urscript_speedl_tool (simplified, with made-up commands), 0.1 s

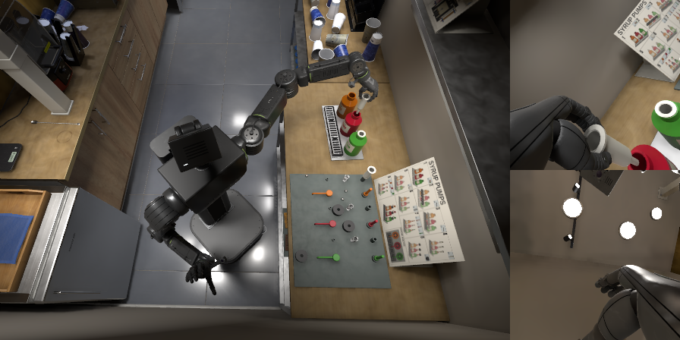R -165 903 21, 42 -57 -71, -38 -82 43, 81, tips 13 -10 103, 18 89 104, 3 90 105, -11 90 102, -24 88 86. L 499 989 817, 4 100 0, -95 4 30, 22, tips 12 -20 104, 20 -54 105, 6 -55 105, -9 -36 47, -18 -35 42. Base. Camera 1275, -1 91 42, 100 1 0

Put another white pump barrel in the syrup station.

right: speedl(in_tool([0.000, 0.000, 0.000, 0.00, 0.00, 0.00]), a=5)
right: rq_move(0)
right: set_thumb([0.000, 0.000, 0.000])
right: set_index([0.000, 0.000, 0.000])
right: set_middle([0.000, 0.000, 0.000])
right: set_ring([0.000, 0.000, 0.000])
right: set_little([0.000, 0.000, 0.000])
left: speedl(in_tool([-0.002, 0.005, 0.115, 0.00, 0.00, 0.00]), a=5)
left: rq_move(232)
left: set_thumb([0.000, 0.000, 0.000])
left: set_index([0.000, 0.000, 0.000])
left: set_middle([0.000, 0.000, 0.000])
left: set_ring([0.000, 0.000, 0.000])
left: set_little([0.000, 0.000, 0.000])
set_base([0.000, 0.000, 0.00])
